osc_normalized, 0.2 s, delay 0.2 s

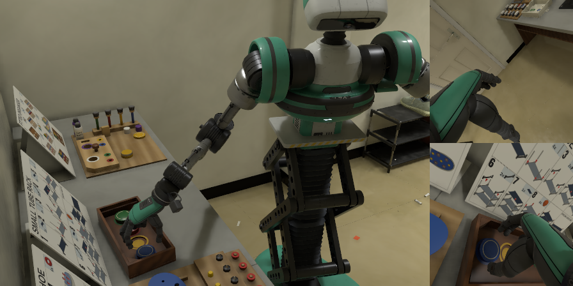R 250 -602 66, -1 -1 -100, 4 -100 1, 63, tips 15 8 125, 24 86 126, 6 86 125, -10 40 64, -22 40 58. L 456 229 314, 0 0 -100, -100 0 0, 96, tips 15 12 123, 21 -106 124, 4 -106 125, -13 -107 122, -28 -104 102. Base. Camera 1169 -553 844, -87 15 -46, 17 99 -1

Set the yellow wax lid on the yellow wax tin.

[-0.033, -0.014, 0.024, -0.001, 0.002, 0.201, -0.37, 0.000, 0.000, 0.000, 0.000, 0.000, 0.000, 0.000, 0.000, 0.000, 0.000, 0.000, 0.000, 0.002, -0.006, 0.009, 0.000, 0.000, 0.000, 0.000, 0.000, 0.000, -1.00, 0.000, 0.000, 0.000, 0.000, 0.000, 0.000, 0.000, 0.000, 0.000, 0.000, 0.000, 0.000, 0.000, 0.000, 0.000, 0.000, 0.000, 0.000]
